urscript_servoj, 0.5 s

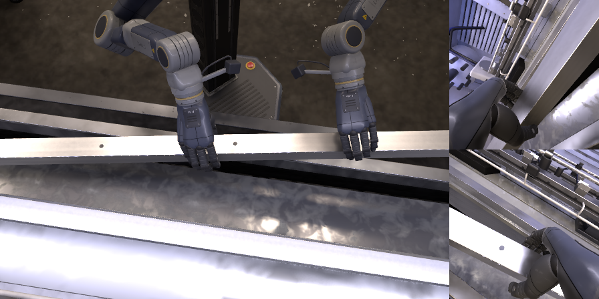R joints 91 48 -67 116 38 -82 41, 451 -414 1133, 22 15 -96, 81 -58 9, 67, tips 15 6 124, 21 88 126, 4 88 125, -12 88 122, -27 90 109. L joints -6 86 -96 65 32 -51 46, 634 -157 1139, 49 10 -87, -67 67 -30, 45, tips 18 -18 124, 21 -78 125, 5 -77 125, -12 -77 121, -27 -75 109. Torso joints 731. Camera 722 -597 1988, -28 22 -94, 60 80 1
servoj([1.5845, 0.8439, -1.1730, 2.0180, 0.6700, -1.4260, 0.7173]) # right
rq_move(77) # right
set_thumb([0.015, 0.006, 0.124]) # right
set_index([0.021, 0.088, 0.126]) # right
set_middle([0.004, 0.088, 0.125]) # right
set_ring([-0.012, 0.088, 0.122]) # right
set_little([-0.027, 0.090, 0.109]) # right
servoj([-0.1003, 1.4928, -1.6739, 1.1270, 0.5638, -0.8863, 0.7966]) # left
rq_move(136) # left
set_thumb([0.018, -0.018, 0.124]) # left
set_index([0.021, -0.078, 0.125]) # left
set_middle([0.005, -0.077, 0.125]) # left
set_ring([-0.012, -0.077, 0.121]) # left
set_little([-0.027, -0.075, 0.109]) # left
set_torso([0.731])

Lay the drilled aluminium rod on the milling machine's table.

servoj([1.7327, 0.9414, -1.0889, 1.9095, 0.7942, -1.5450, 0.3901]) # right
rq_move(76) # right
set_thumb([0.015, 0.005, 0.124]) # right
set_index([0.021, 0.087, 0.126]) # right
set_ring([-0.012, 0.089, 0.122]) # right
servoj([-0.0959, 1.4974, -1.6695, 1.1405, 0.5568, -0.8934, 0.8034]) # left
rq_move(176) # left
set_thumb([0.017, -0.060, 0.109]) # left
set_index([0.020, -0.056, 0.120]) # left
set_middle([0.005, -0.064, 0.122]) # left
set_ring([-0.012, -0.073, 0.121]) # left
